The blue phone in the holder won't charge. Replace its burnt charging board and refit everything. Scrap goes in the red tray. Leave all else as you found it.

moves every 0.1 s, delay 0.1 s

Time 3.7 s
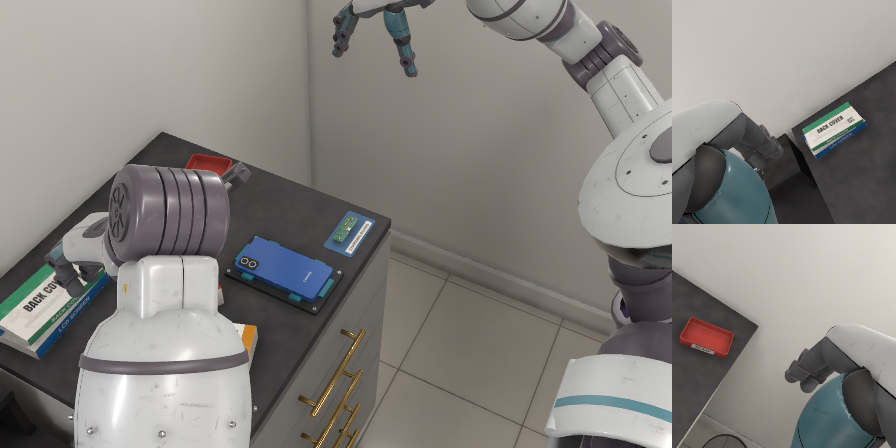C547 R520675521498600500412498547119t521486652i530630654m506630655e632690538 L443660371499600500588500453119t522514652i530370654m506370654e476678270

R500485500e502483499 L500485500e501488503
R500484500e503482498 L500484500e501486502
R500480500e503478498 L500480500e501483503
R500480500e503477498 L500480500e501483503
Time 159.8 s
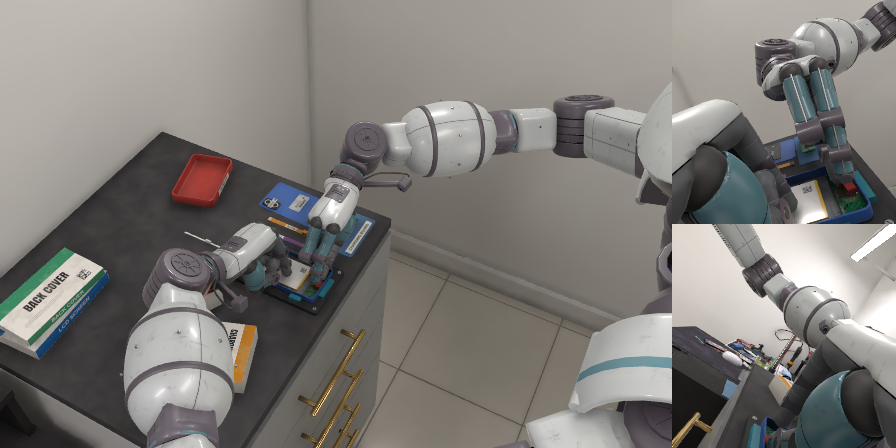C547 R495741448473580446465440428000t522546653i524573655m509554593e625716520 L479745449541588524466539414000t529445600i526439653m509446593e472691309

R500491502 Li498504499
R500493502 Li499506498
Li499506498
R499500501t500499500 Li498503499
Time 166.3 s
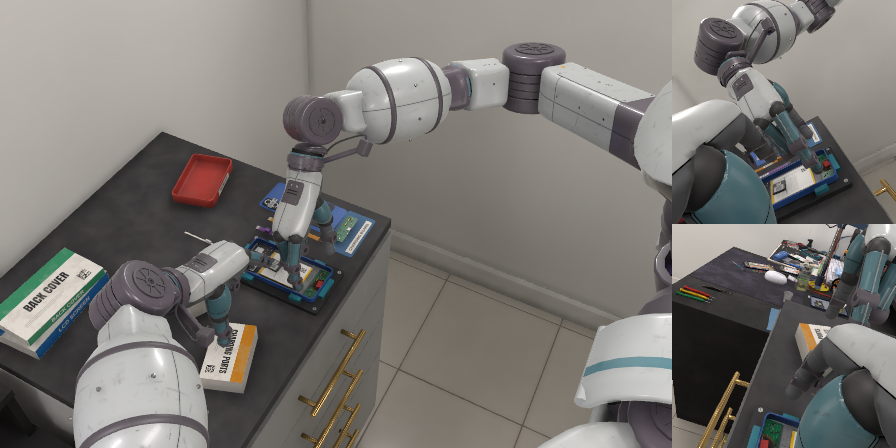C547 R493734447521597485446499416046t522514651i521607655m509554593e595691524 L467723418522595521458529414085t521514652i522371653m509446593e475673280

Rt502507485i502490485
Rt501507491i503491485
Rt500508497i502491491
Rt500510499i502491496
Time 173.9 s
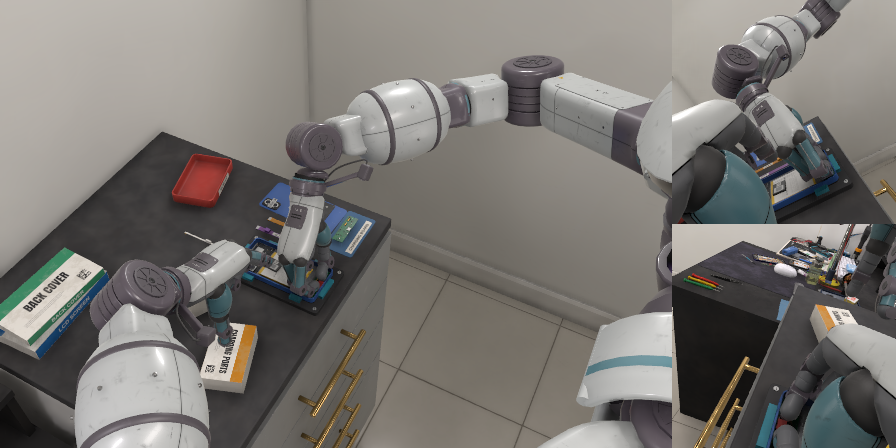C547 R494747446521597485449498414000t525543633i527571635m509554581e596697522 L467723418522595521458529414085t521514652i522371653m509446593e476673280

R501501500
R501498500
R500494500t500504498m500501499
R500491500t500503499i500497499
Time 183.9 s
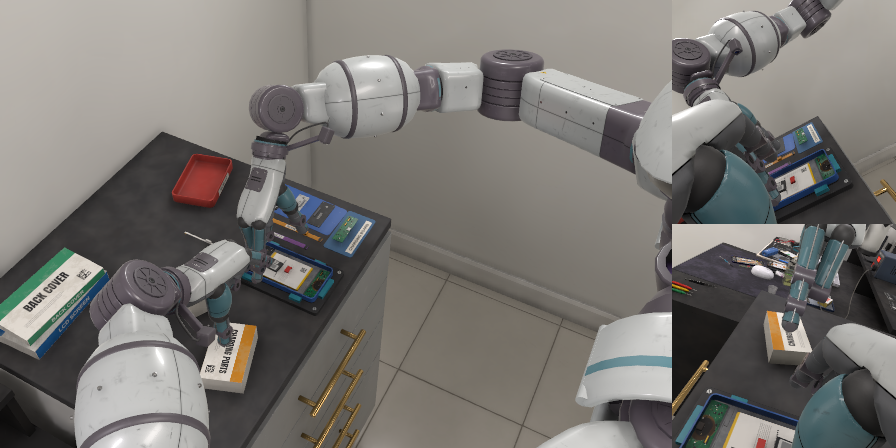C547 R477734455521597485446499416082t522487652i522626654m509554593e584691519 L467723418522595521458529414085t521514652i522371653m509446593e475673280

hold
hold
hold
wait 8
R509498502504499501500t500501500i500498500e506491506 L502502497498488498500t500494502i500507502
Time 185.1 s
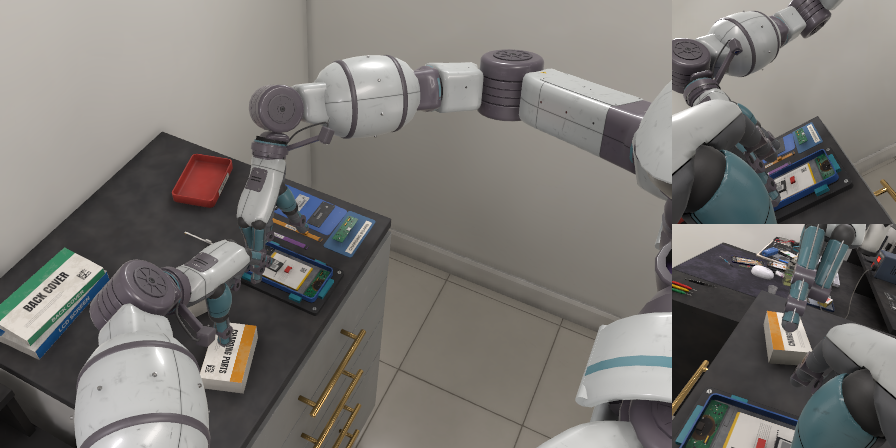C547 R477734455521597485446499416084t521486652i521628653m509554593e584691519 L467723418522595521458529414085t521514652i522371653m509446593e475673280

R518495504509497502500t500504501i500495501 L505505495496476495500t500490502i500511502
R523492501512496502500t500507501i500493501 L508505494496471494500t500488501i500513501
R523493496513495502500t500510501i500494500 L508506495495471495500t500489500i500511500e509480476
R519493493513495502500t500511501i500495499 L507506498496474496500t500490500i500510500e506477483
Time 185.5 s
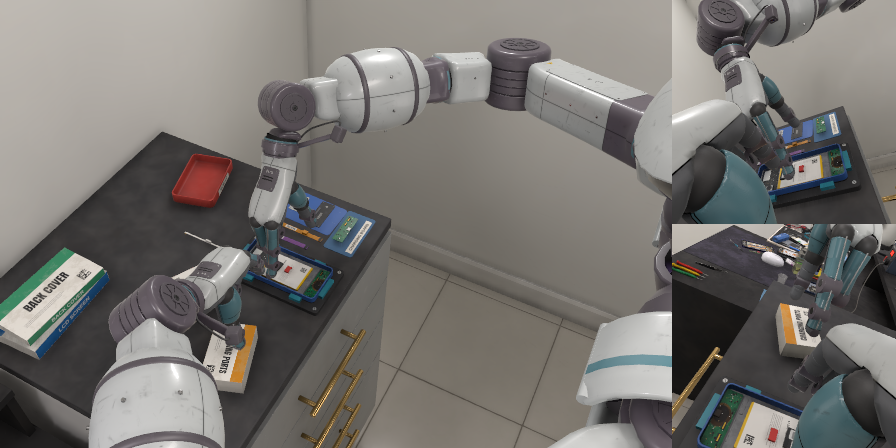C547 R485732457519598500450509414073t522492653i522616656m509554593e588685523 L469726417521595523491525404067t522502654i522384655m509446593e479667270

R515494492512496501500t500511500i500497498 L507506501497477496500t500490500i500510500
R513496490511496501500t500511500 L507507501497479496500t500490500i500510495
R511495489509496501500t500510500i500497499 L508506502497480496500t500491496i501510489e502498496
R510495490508497501500t500510500i500494500 L509506503497480496500t501490489i502509484e502513498
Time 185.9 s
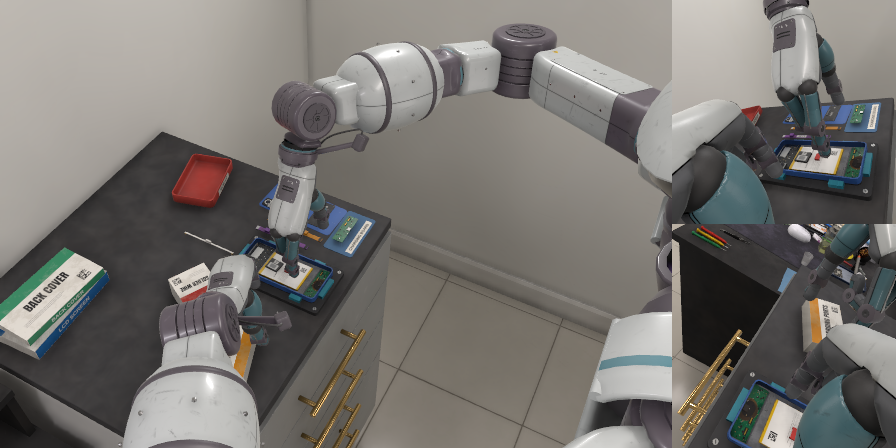C547 R491730454516597517455522414058t522505653i522611655m509554593e588681524 L472728417520595524522520404050t522492654i522396654m509446593e480662267

R510496491508497501500t500510500i500491500 L509507504497479496500t502490485i503509486e502524501
R507498494505498501500t500510500i500490500 L510509506496476496500t502493486i502509492e501534507
Rt500509500i500490500 L512511509495473496500t501494490i501504497e498535514
Rt500509500i500490500 L514513511495470495500t500495494i500503499
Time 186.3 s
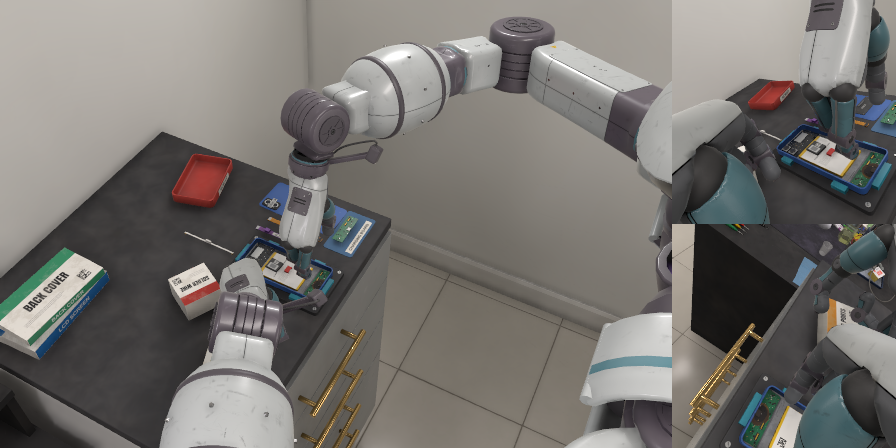C547 R495728451513595528458531415041t522517654i522602655m509554593e586678524 L476731418518595525553512416031t524479639i525409636m509446593e481671268

Rt500509500i500490500 L514512511495469495500t500496497i500504499
Rt500509500i501489500 L514512511495470495500
Rt500509500i501489500 L513511510495472495500t500498500
Rt500503500i501493500 L510508506496481497500t500496500e492511531
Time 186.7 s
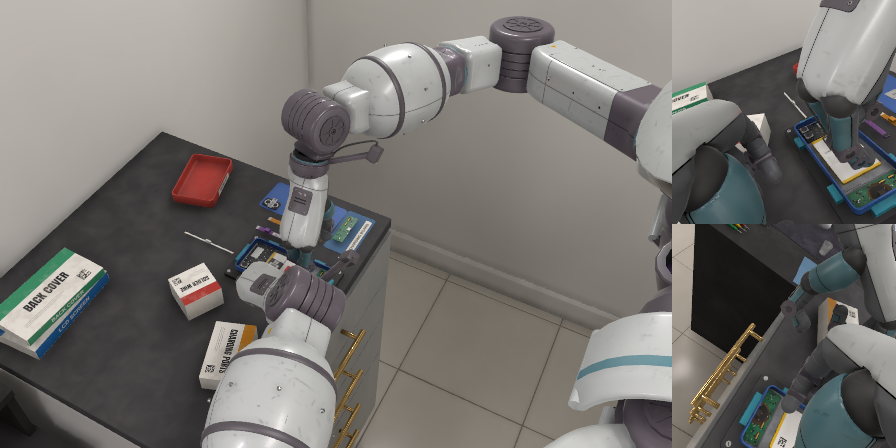C547 R495728451513595528458531415021t522529654i522587655m509554593e586678524 L482737423514596526587500451023t524474633i525415635m509446593e477685284

Rt500504500i500495500 Lt500497499i500502499m500500499
Rt500502499i500497499 Lt501500500i500500501m500500499
R500500499t500510497i501489497m500500498 L500501500499500500500t500498500m499500500
Rt500501500i500499500m500501500 Lt501495499i501505499m500500499
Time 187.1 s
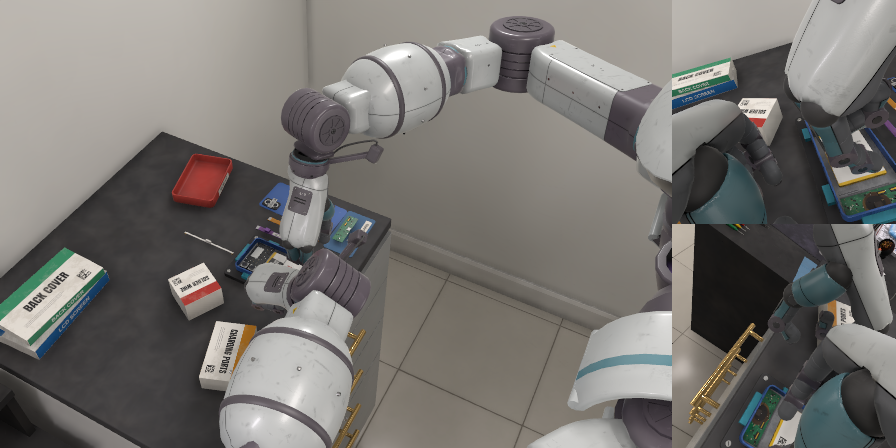C547 R495728451513595528458531415013t522534653i523580655m509554593e586678524 L484738424513596525592497462020t524471633i525415635m509446592e476686287

Rt500503500i500497500 Lt500498500i500499500m500500501
R500507501t501509498i501491498m500500497 L502501503i500499500
R500517501t500499500i500503500m500500501 L504503506m500500501
R501523501 L505504509
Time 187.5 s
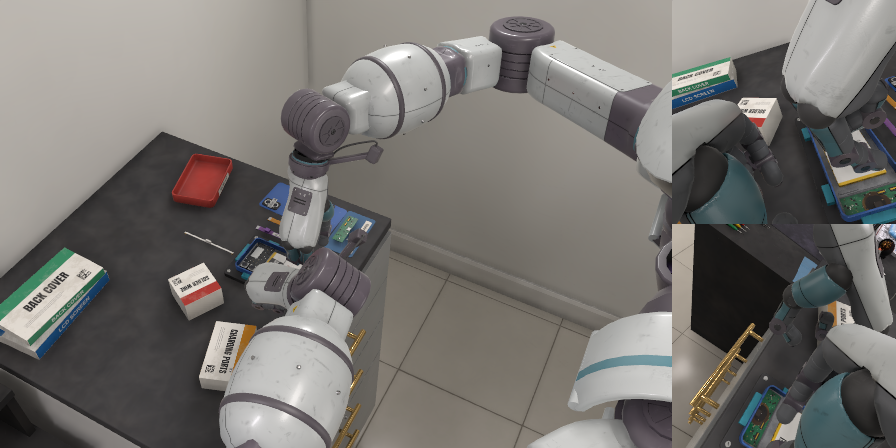C547 R495730451513595528458531415001t522542652i524572653m509554591e587679524 L484738425513596525592497462017t524468633i526415635m508446593e475687289

R501522501501500500500t499493502 L504504509
R500515501i499503501 L503502506
L502501502
hold
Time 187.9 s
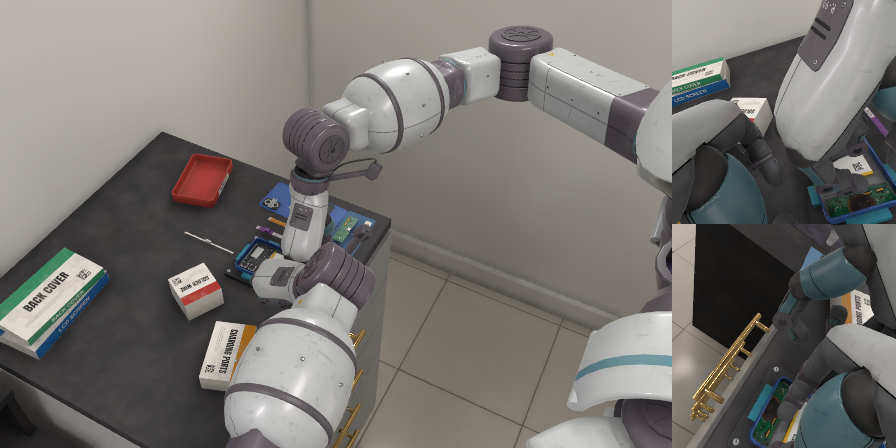C547 R495738452514595528458531415012t521535653i523581655m509555593e587682523 L486740429513596524592497462018t524469633i526415635m508446593e475688292

hold
R500504500
R500508500
R500508500e500500500
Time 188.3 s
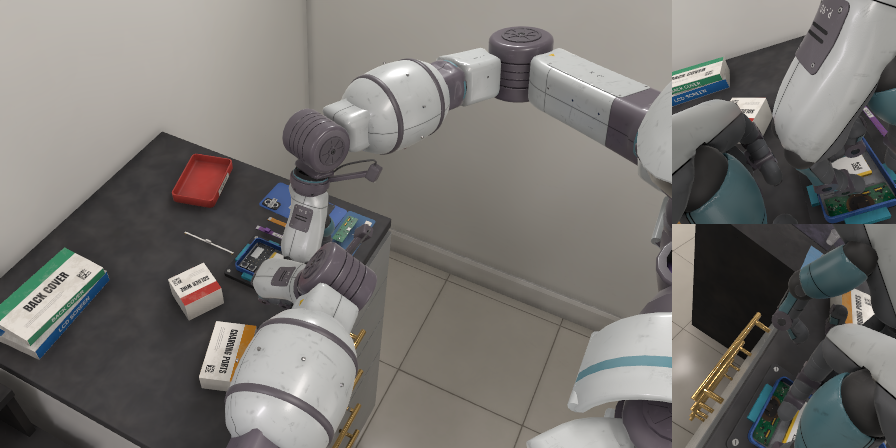C547 R495739451513595528458531415013t521535653i523581655m509555593e587683523 L486740428513596524592497462018t524469633i526415635m508446593e475688292

R500505500
R501502501
R502502503 L500500500
R502502504i500501500
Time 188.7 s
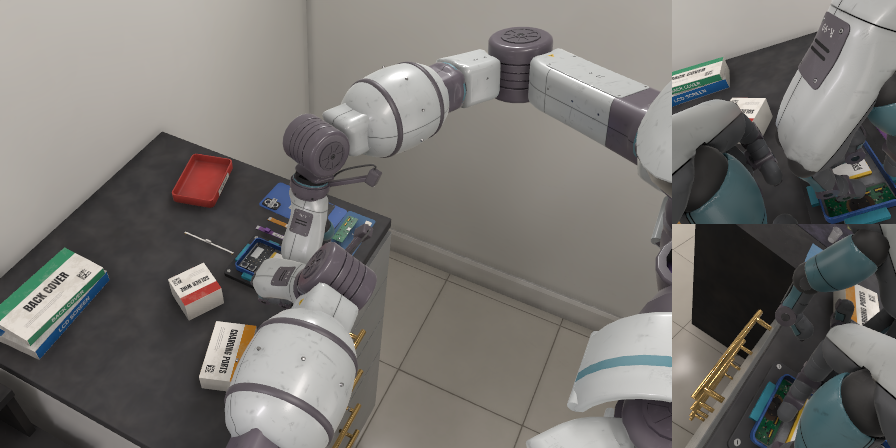C547 R495741451513595528458531415012t521535653i523580655m509555593e588683523 L486740428513596524592497462018t524469633i526415635m508446593e475688292

R502502504
R502502504
R503502504i500501500
hold
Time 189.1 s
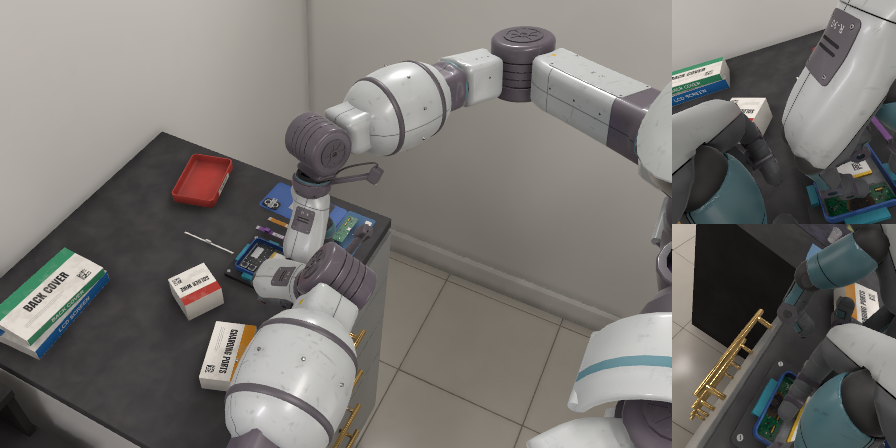C547 R495740453513595528458531415013t521535653i523582655m509555593e589683524 L486740428513596524592497462018t524469633i526415635m508446593e475688292

hold
R501503502i500497500
hold
R501503503499500500500 L500501501
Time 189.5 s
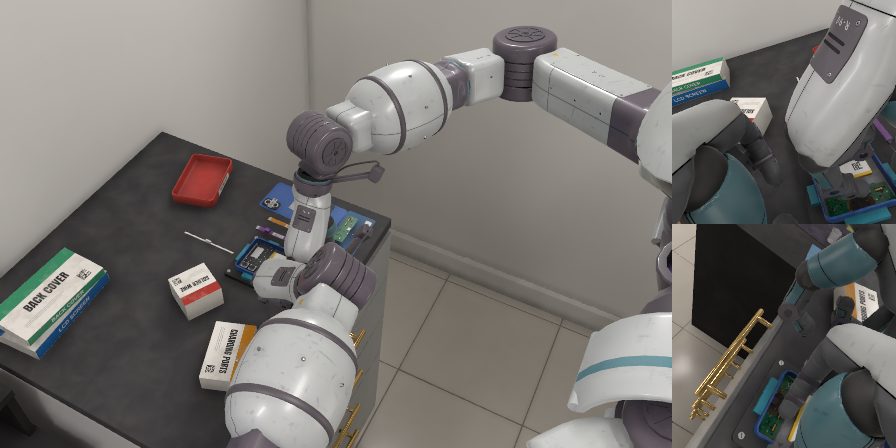C547 R496740453513595528457531415014t521535653i523583655m509555593e589683524 L486740428513596524592497462018t524469633i526415635m508446593e475688292

R502503505494500502500i500496499 L502503505
R504502507489500505500 L505506510
R504501508487500507500i501496499 L507507513
R504500508486500507500i501494499 L507507514
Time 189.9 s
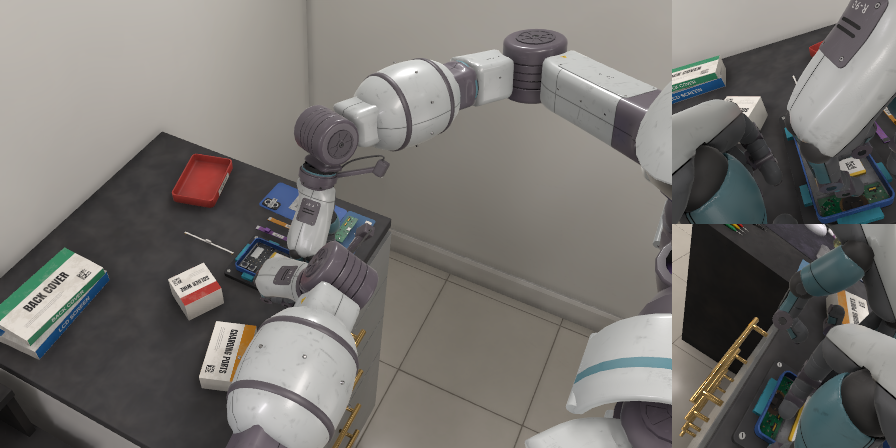C547 R496741454506599514456515411014t521535653i523584655m509555593e598686526 L488742432513596524592497462018t524469633i526415635m508446593e475690296

R504500508485500507500 L506507512e498504514
R504501507486500506500i501492499 L506508511e498503514
R502501505492500504500i501492498 L505506511
R501501503i501491498 L506505511
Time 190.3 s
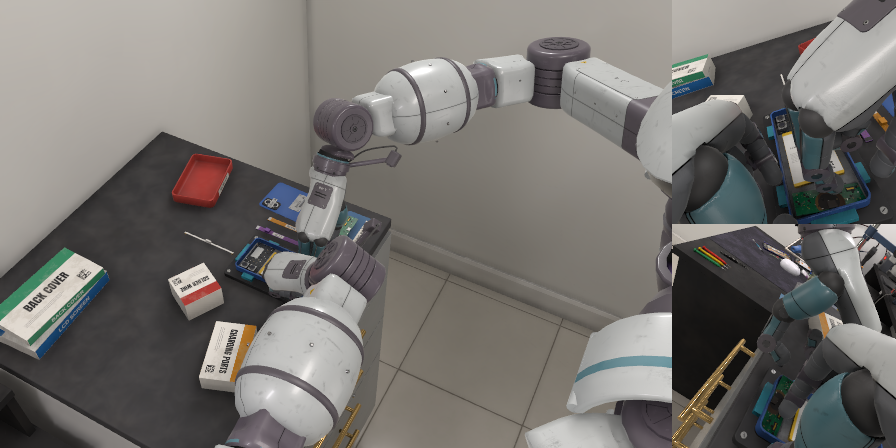C547 R497741455497600496456495410014t521535653i523584656m509555593e609691528 L490745437513596524592497462018t524469633i526415635m508446593e474693302

Ri501490498 L505504510
L504503508
Ri501490498 L503501506
Ri501489497
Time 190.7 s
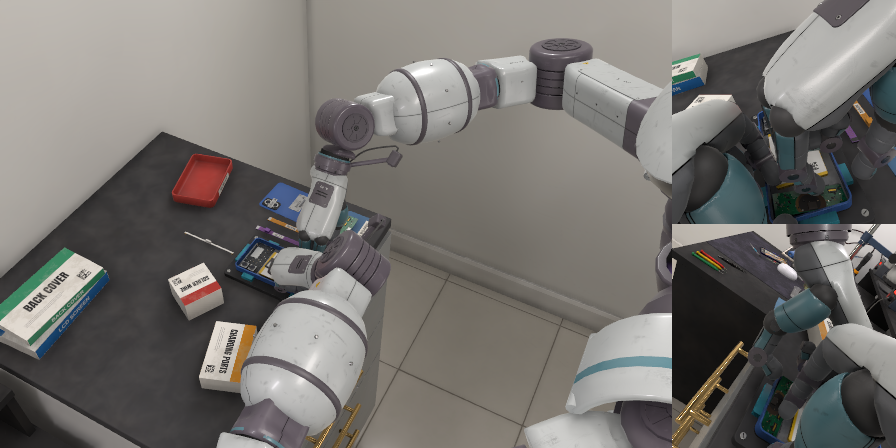C547 R497741455497600495456495410014t521535653i523584656m509555593e609691528 L492746440513596524592497462018t524469633i526415635m508446593e474694306

Ri502489497
Ri502488497
L500501500
Ri502488497 Lt500499500i500502500
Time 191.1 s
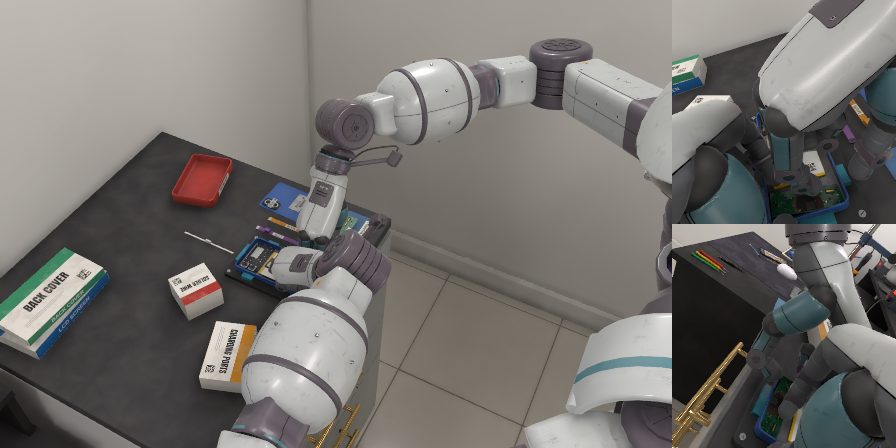C547 R497741455497600495456494410014t521535653i523583655m509555593e609691528 L492746440513596524592497462018t524469633i526415635m508446593e474694306

Lt500495500i501505500
hold
Ri502487497 Li501505500
Lt500498500i500505500
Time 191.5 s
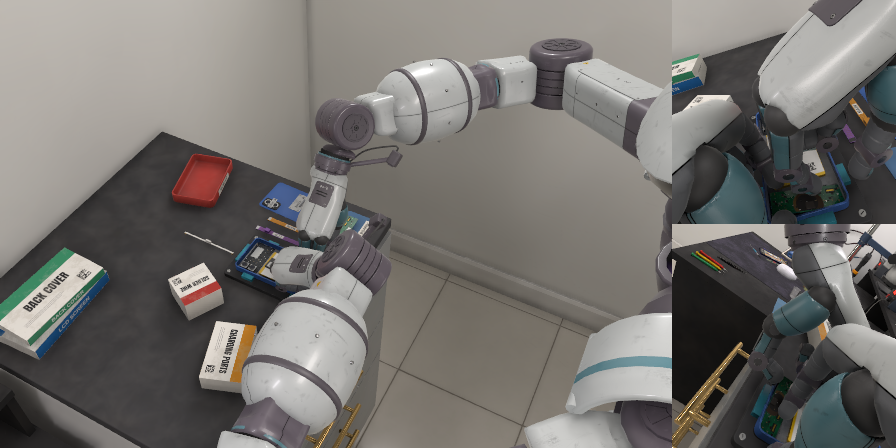C547 R497740455497600495456494410014t521535653i523583655m509555593e609691528 L492746440513596524592497462011t524464633i527420635m508446593e474695306

Ri502487497 Li500505500
Ri502486497 Lt500498500i500505500
Lt500497500i501505500
Ri502486496 Lt500497500i500499500
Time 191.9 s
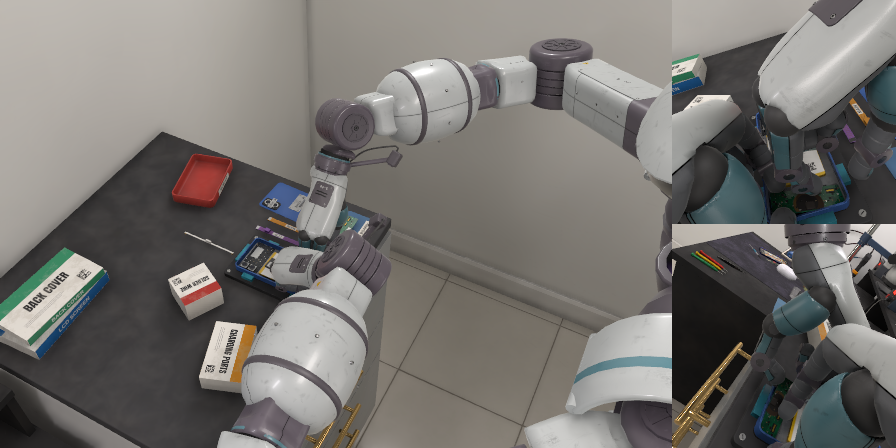C547 R497741455497600495456494410013t521535653i523582655m509555593e609691528 L492746440513596524592497462006t524462633i527426636m508446593e474694306

Lt500500499i500501499m500500499
Ri502485496 Lt500498498i500503498m500500497
Lm500501496
Lt500497499i501504499m500500496
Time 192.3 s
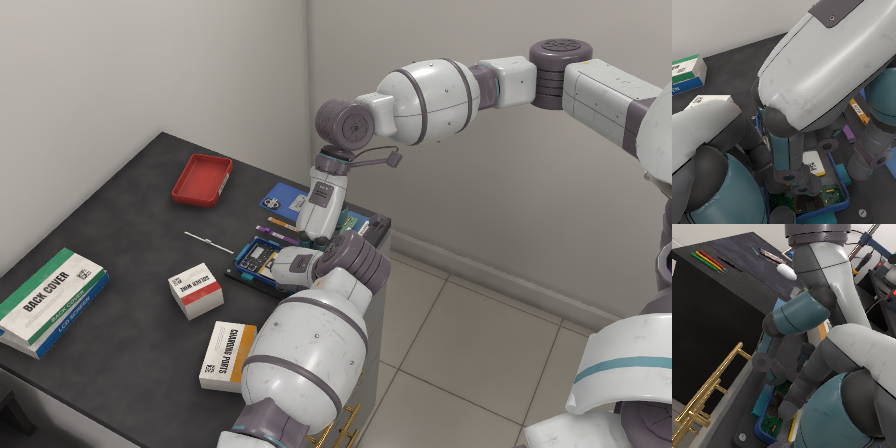C547 R497741455497600495456494410013t521535653i523582655m509555593e609691528 L492746440513596524592497462006t524462633i527426635m508446591e474694306

Ri502485496 Lt500496499i501505499m500500496
Lt500497499i500504499m500500496
Li500503499m500500496
Ri502484496 Lt500497499m500500497
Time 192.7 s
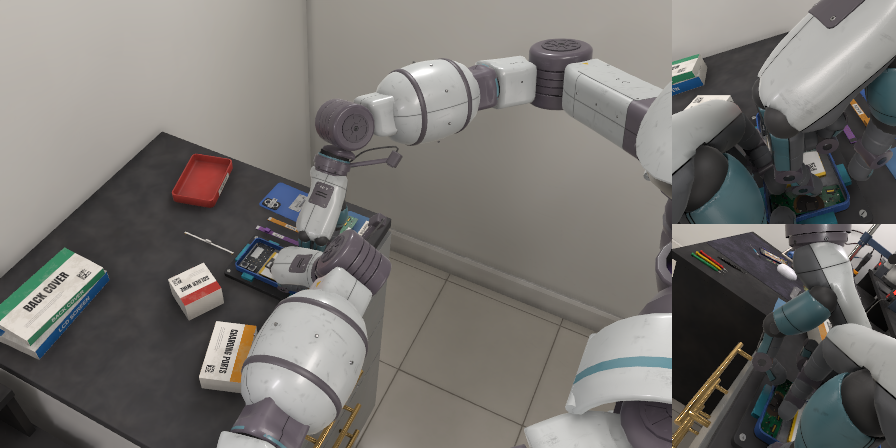C547 R497741455497600495456494410013t521535653i523582655m509555593e609691528 L492746440513596524592497462005t524462633i527427636m508446585e474694306

Lm500499497
Ri502484495
L501500501
L501500502
Ri502483495
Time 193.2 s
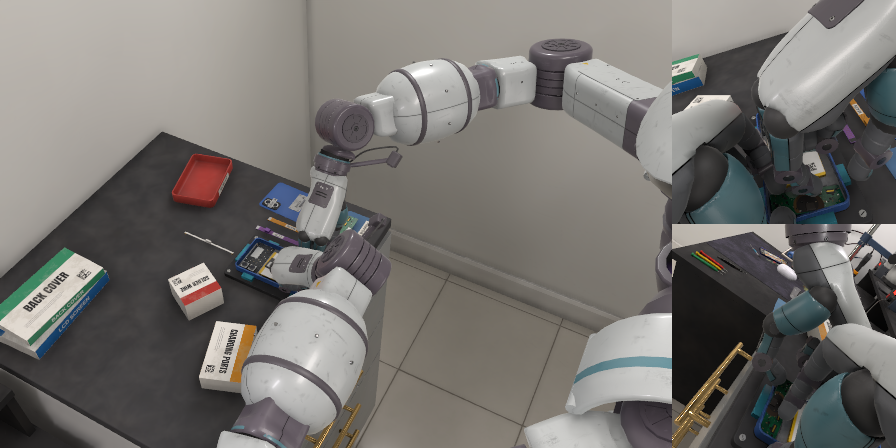C547 R497741455497600495456494410013t521535653i523582655m509555593e609691528 L492746440513596524592497462006t524462633i527426636m508445582e474694306

Lt501497499
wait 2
R501500503 Lt501496499i501504498m500500499
R500498501i503483495 Li501505498m500500498
R500495502 Lt501495498m500500497
